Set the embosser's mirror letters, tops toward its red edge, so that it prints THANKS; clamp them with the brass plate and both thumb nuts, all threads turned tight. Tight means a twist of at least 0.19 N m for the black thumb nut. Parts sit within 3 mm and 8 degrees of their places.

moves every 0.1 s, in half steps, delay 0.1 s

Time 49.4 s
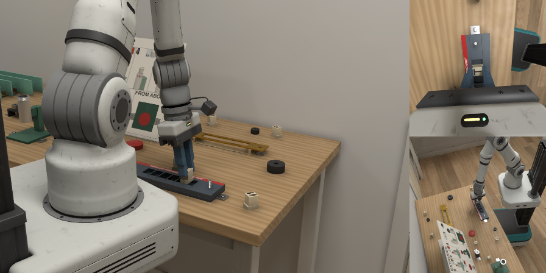C520 R493617509516598491452499412021e474471487

R506504505
R509504505
hold
R512502505
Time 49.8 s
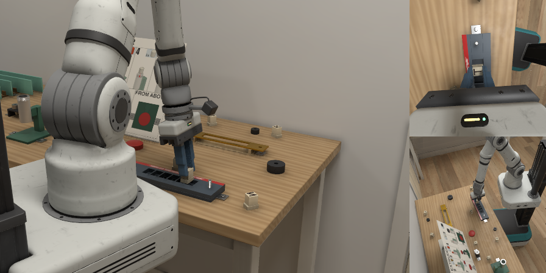C520 R493617510515598491452499412021e475471487

hold
R511502506
R507502504
R501502498
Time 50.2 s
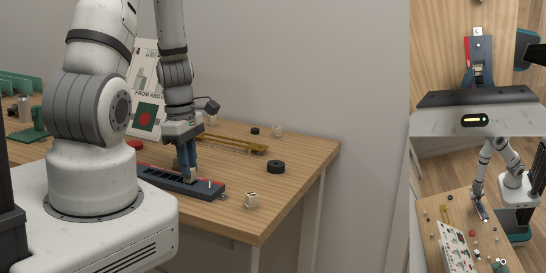C520 R495617510515598491452499412021e475471487

R498504499
hold
R498506499
R501506498
